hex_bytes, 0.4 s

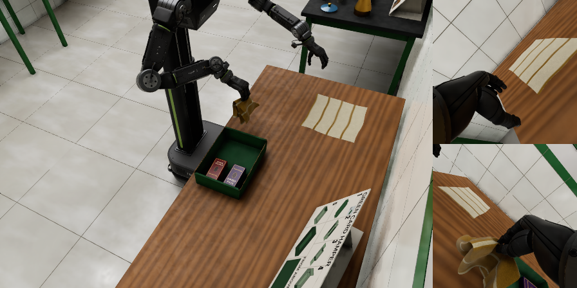R 60 1075 1219, 24 96 -12, 87 -27 -42, 0, tips 13 30 106, 18 42 105, 3 41 106, -11 38 102, -23 40 92. L 440 1142 1509, 11 99 -9, -78 14 61, 62, tips 12 -2 105, 18 -77 105, 3 -77 105, -11 -77 102, -23 -76 91. Base. Camera 2075, -5 75 66, 100 7 0

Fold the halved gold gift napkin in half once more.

5916BA76F86683F715FFF8008008008008008008008008008008008008008008008047FF7FF8008008003A9800800800800800800800800800800800800800800800800800800
